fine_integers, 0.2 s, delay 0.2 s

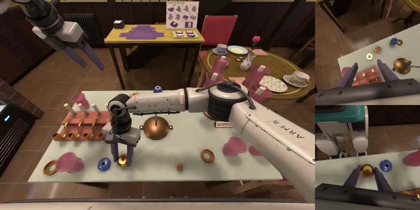R 277 146 37, -41 11 -91, 26 97 0, 51. L 573 269 298, 36 -10 -93, -26 -97 0, 75. Base. Head 0 50. Camera 147 0 552, 64 0 -77, 0 -100 0
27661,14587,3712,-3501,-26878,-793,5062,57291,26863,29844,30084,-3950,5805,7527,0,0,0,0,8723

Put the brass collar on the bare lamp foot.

31765,11305,11186,-3500,-26869,-795,4511,57293,26850,29847,30100,-3938,5777,7527,0,2,-2,3,8724
